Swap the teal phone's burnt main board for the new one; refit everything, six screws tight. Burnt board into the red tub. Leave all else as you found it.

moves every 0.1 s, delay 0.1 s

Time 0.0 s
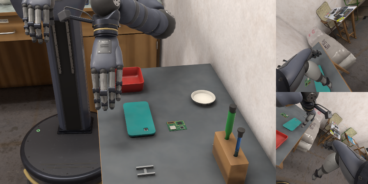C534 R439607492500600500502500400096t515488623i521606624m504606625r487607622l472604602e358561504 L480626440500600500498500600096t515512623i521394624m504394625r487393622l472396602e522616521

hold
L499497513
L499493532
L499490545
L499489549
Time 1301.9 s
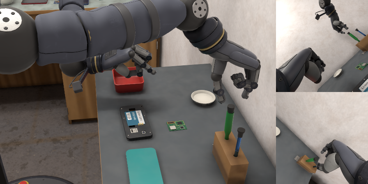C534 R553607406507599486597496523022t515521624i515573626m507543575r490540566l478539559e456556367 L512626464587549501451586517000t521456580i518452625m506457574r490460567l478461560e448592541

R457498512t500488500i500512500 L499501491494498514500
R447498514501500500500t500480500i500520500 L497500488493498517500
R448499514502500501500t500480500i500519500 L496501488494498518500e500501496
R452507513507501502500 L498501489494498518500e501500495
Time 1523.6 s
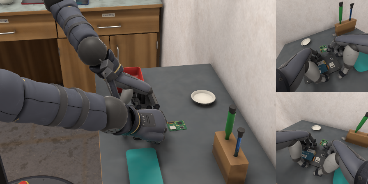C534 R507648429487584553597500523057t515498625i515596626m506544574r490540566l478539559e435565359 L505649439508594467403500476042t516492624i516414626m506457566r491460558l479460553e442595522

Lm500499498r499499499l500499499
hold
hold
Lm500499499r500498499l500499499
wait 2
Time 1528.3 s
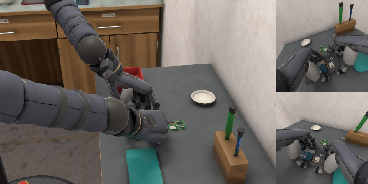C534 R507649428487584553597500523043t516507625i515585625m506544568r490540560l479540554e435566359 L504648439508594467403500476043t515492624i515414625m506455563r490457556l478458551e442595522

Rm500500497r500501497l500501498
hold
hold
Rm500501498r500501499l500501499
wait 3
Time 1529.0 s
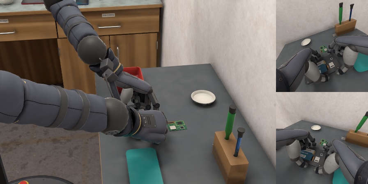C534 R507649428488584553597500523043t516507624i515585625m506545563r490542556l478541551e435566359 L504648439508594467403500476043t515492624i515414625m506455563r490457556l478458551e442595522

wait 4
Lt500494500i501506500
Lt500499500i500500501
Lt500502500i500499500
Lt500503500i500498500
Lt500504500i500497500
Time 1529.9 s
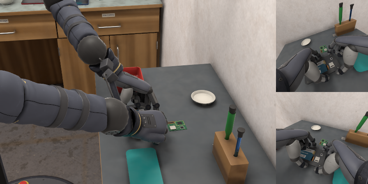C534 R507649428488584553597500523043t516507624i515585625m506545563r490542556l478541551e435566359 L504648439508594467403500476045t515493624i515412626m506455563r490457556l478458551e442595522

Lt500507500i500493500m500501503r500501502l500501501
Lm500501507r500503503l501502505
Lt500504500m500502507r500501505l500501504
Lm500501507r500501503l501502504
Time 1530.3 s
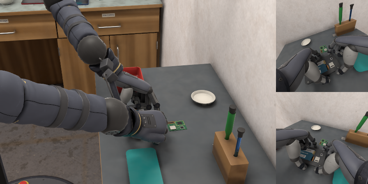C534 R507649428488584553597500523043t516507624i515585625m506545563r490542556l478541551e435566359 L504648439508594467403500476054t515500624i515406626m506456567r490459558l478460553e442595522

Lm500500505r500499505l500501504
Lr500501505l501501504
Lr500501505
Lm500500501
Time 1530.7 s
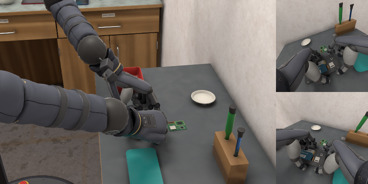C534 R507649428488584553597500523043t516507624i515585625m506545563r490542556l478541551e435566359 L504648439508594467403500476055t515501624i515405625m506456573r490459564l479461558e442595523

Ll500500501
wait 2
L500491502
L501482503e504499507
L503480502499500504500e508497505
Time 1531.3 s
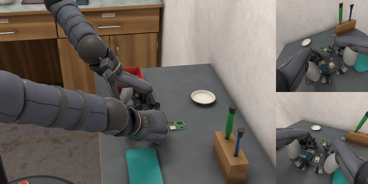C534 R507649428488584553597500523043t516507624i515585625m506545563r490542556l478541551e435566359 L504646440508594467403500476055t515501624i515405625m506457574r490460566l479461559e443595524

L505483499499500508500e510496499
L507488495498500512500e513494493
L508494492497500514500e520490492
L509497491497500515500e525487493
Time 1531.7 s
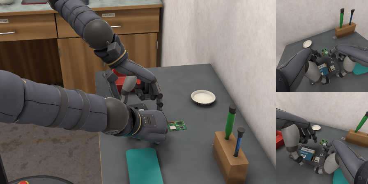C534 R507649428488584553597500523043t516507624i515585625m506545563r490542556l478541551e435566359 L506640439498594466403489476055t515501624i515405625m506457574r490460566l479461559e446593523

L509497491498501515500e527485492
L508497492498501516500e527483492
L508497492497500515500e524483492
L505497495498500509500e515489495
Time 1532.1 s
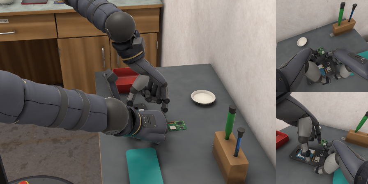C534 R507649428488584553597500523043t516507624i515585625m506545563r490542556l478541551e435566359 L509638435474589462409464478055t515501624i515405625m506457574r490460566l479461559e460585518

hold
hold
hold
hold
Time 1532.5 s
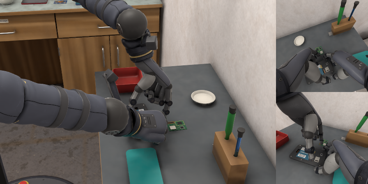C534 R507649428488584553597500523043t516507624i515586625m506545563r490542556l478541551e435566359 L509637434470587461411459479055t515501624i515405625m506457574r490460566l479461559e461584518

Lt516492501i501492498m500500506r500500501
Lt545466495i504476492m498490532r499500517l500501504
Lt557439478i508464483m497447551r496473548l497492529
Lt539420459i509461474m498403530r492422547l487458544
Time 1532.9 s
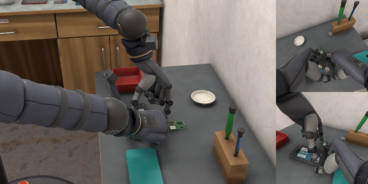C534 R507649428488584553597500523043t516507624i515585625m506545563r490542556l478541551e435566359 L509637434470587461411459478047t545484625i517390621m506455593r490461575l479462562e461584518

Lt501424454i508474479m500401496r493401518l481426528
Rt501511500i500490500r499501499 Lt485439461r496423489l481427501
Lt487461472i502497497m501486491l491460489
Lt490480488i498506507m500506505r500491492l497489493
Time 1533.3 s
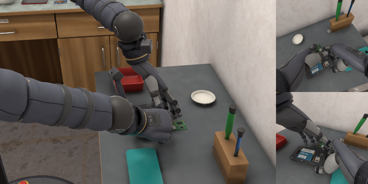C534 R511647428487584553597501523042t515509624i515587625m506545563r490542556l478541551e437565360 L505639433468587463411459482055t575424593i526358598m504351605r483364606l459389596e460585518

Lt483492495i492536526m499548521r501518511l500504503
Lt474506498i491569530m500589499r504570513l507538511
Lt463518492i493579519m502590468r507596480l517570492
Lt458524482i499561503m503558453r506577454l518567467
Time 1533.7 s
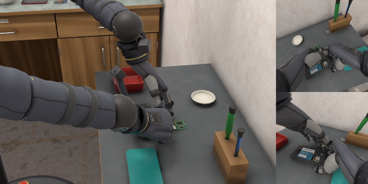C534 R510648428484584553597503525042t516509624i515587625m506545563r489543556l478541551e437565360 L507638433469587463410460482021t564429600i519389622m503398625r484384617l459394599e460585518

L505498502t473521484i501531496r504533451l508540458
Li501509498r501505476l504510471
Lt493504494i500501500m500501494r500500492l504500490
Rt499514499i501485499 Lt496502497m500500495r500500497l501499496
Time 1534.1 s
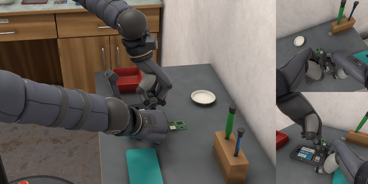C534 R508649428487584553597500524042t516509624i515587625m506545563r489543556l478541551e435566359 L509637434470587461411460479000t526454585i517450625m506456579r490460569l477462563e461584518

Rt500526497i502473497m500499501r500500501l500500501 Lt497501498i500502499
Rt501538492i503462492 Lt499501499
Ri504462492 Lt499501499
Rt501539491i504462492m500501500r500500499l501500500 Li500501500
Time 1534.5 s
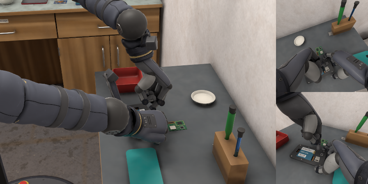C534 R508649428488584553597500524041t516509625i514586625m506544564r490543557l478541552e435566359 L509638434470587461411460478000t521455581i517452624m506456574r490460566l478461559e461584518

Rt502539491m500501499 Li500500501
hold
hold
hold
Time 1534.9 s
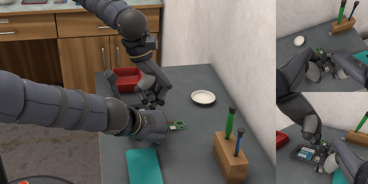C534 R507649428488584553597500523041t516510625i515586625m506545563r490542556l478542551e435566359 L509638434470587461411460478000t521456581i517453624m506456574r490460566l478461559e461584518

L502508498e505496498
L505515495e509493496
L505516495e508493495
L503513496e505495495
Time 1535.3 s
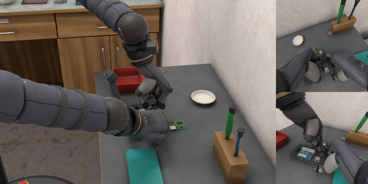C534 R507649428488584553597500523041t516510625i514586625m506545563r490542556l478541551e435566359 L510642432470587461411460479000t521456581i517453624m506456574r490460566l478461559e463582516

L501510497e504496496
L501507498e504496497
L501504499
hold
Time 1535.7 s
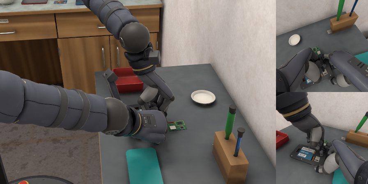C534 R507649428488584553597500524041t516510625i514586625m506545563r490542556l478541551e435566359 L511645431470587461411460478000t521456581i517453624m506456574r490460566l478461559e465580515

hold
hold
hold
hold
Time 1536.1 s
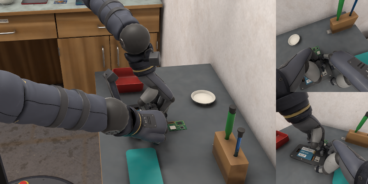C534 R507649428488584553597500523041t516510625i514586625m506545563r490542556l478541551e435566359 L511646431470587461411460479000t521456581i517453624m506456574r490460566l478461559e465580515

hold
L500501500
L500502500e504497500
L500502499e506496501
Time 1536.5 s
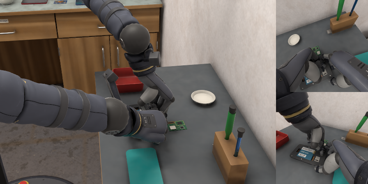C534 R507649428488584553597500523041t516510625i514586625m506545563r490542556l478541551e435566359 L511646431470587461411460478000t521456581i517453624m506456574r490460566l478461559e465580515

Rt500538491i504461492 L501502500e506496501
hold
hold
Li499497501
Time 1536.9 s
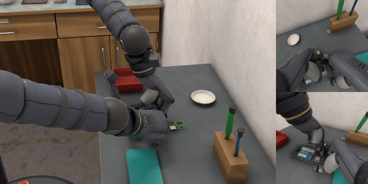C534 R507649428488584553597500523041t516510625i514586625m506545563r490542556l478541551e435566359 L511646431470587461411460478000t521456581i518454624m506456574r490460566l478461559e467579515

hold
Li499496501
L500502500
Li499496501e503497501
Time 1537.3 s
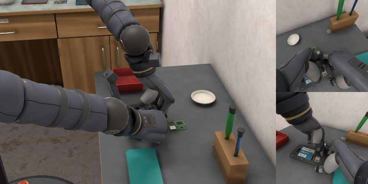C534 R507649428488584553597500523041t516510625i514586625m506545563r490542556l478541551e435566359 L511646431470587461411460478000t521456581i517454624m506456574r490460566l478461559e467579515

R500500500 L500502500
hold
hold
Lt500499500
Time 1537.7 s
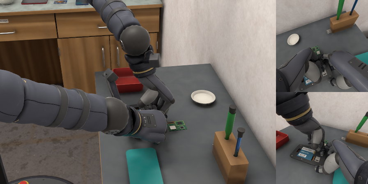C534 R507649429488584553597500523041t515510625i514586625m506545563r490542556l478541551e435566359 L511647431470587461411459479000t521457581i518455623m506456574r490460566l478461559e468578515

Li499494502
L500503501
R500500500 Li499494502e504497501
Li499492502
hold
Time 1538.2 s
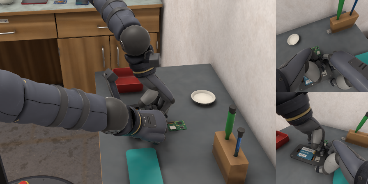C534 R507649429488584553597500523040t515510625i514586625m506545563r490542556l478541551e435566359 L511647431470587461411460479000t521456580i518455624m506456574r490460566l478461559e468577516

Li498491503
Li498492502
Li498491502
L500504501
L500505501e503498500
Le503497500
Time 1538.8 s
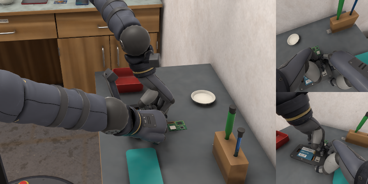C534 R507649429488584553597500523040t515510625i514586625m506545563r490542556l478541551e435566359 L511647431470587461411459479000t521456580i518455624m506456574r490460566l478461559e469577516

Li498490503
hold
hold
R500499500 L499505501i498488503
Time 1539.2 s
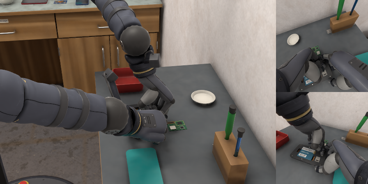C534 R507649429488584553597500523040t515510625i513586625m506545563r490542556l478541551e435566359 L511647431470587461411460479000t521456580i518455624m506456574r490460566l478461559e470576516

L499506501i498488503e502498500
Li498487503
hold
Rt500538491i506460491
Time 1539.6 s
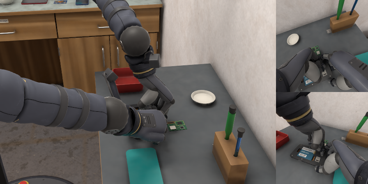C534 R507649429488584553597500523040t515510625i513586625m506545563r490542556l478541551e435566359 L511647431470587461411459479000t521456580i518455624m506456574r490460566l478461559e471575516

hold
hold
L500506502i498486504
Le503498500
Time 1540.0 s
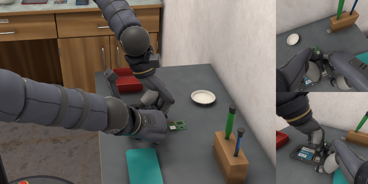C534 R507649429487584553597500523040t515510625i515587625m506545563r490542556l478541551e436565359 L511647431470587461411459479000t521456580i518455624m506456574r490460566l478461559e471575516

Li497485504
L499506501i497484504
hold
hold
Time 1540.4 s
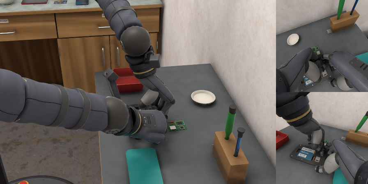C534 R507649429487584553597500523040t515510625i515587625m506545563r490542556l478541551e436565359 L511647431470587461411459479000t521456580i518455623m506456574r490460566l478461559e472575516

R500498500 Li497482504
L499507501i497481504e502498499
hold
hold
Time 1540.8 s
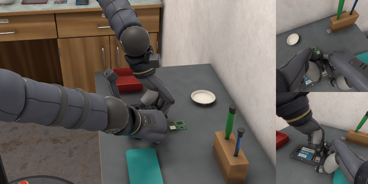C534 R507649429487584553597501523040t515511625i515587625m506545563r490542556l478541551e436565359 L511647431470587461411459479000t521456580i518455624m506456574r490460566l478461559e472574517

Li497480504
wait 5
R500498499501499498500 L499508502
R500499499
Li497481504
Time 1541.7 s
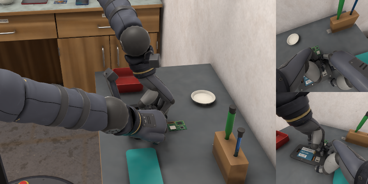C534 R507649429488584553597500524040t513510624i516587625m506545563r490542556l478541551e435566359 L511647431470587460411459479000t521456580i518455624m506456574r490460566l478461559e473574517

R500500499500500499500t504537491i503460491 Li497481504
R500500500500500499500
hold
Li497482504
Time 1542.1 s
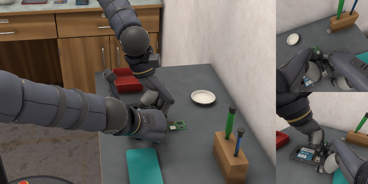C534 R507649429488584553597499524040t513510624i515587625m506545563r490542556l478541551e435566359 L511647431470587460411460479000t521456580i518455624m506456574r490460566l478461559e473574517

hold
Rt505537491
hold
hold
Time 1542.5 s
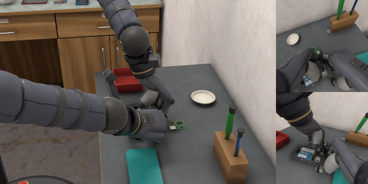C534 R507649429488584553597498524040t513511624i515587625m506545563r490542556l478541551e435566359 L511647431470587460411460479000t521456580i518455624m506456574r490460566l478461559e473574517

R501500499 Li497483504
hold
L500507502
L500505502e502498499
